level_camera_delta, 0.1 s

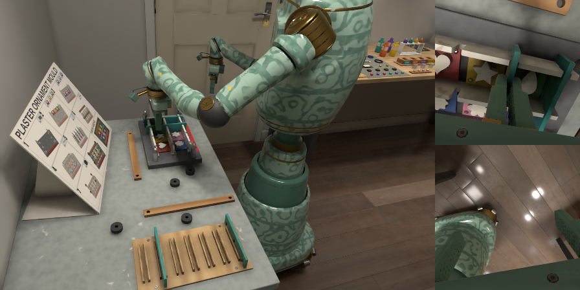R 39 688 1489, 0 100 0, 13 0 99, 110. L -161 622 974, 0 100 0, -31 0 95, 5. Base. Camera 679, 5 58 82, 100 -8 0

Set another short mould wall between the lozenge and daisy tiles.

R500500500 L500505501500500500495 B500500500
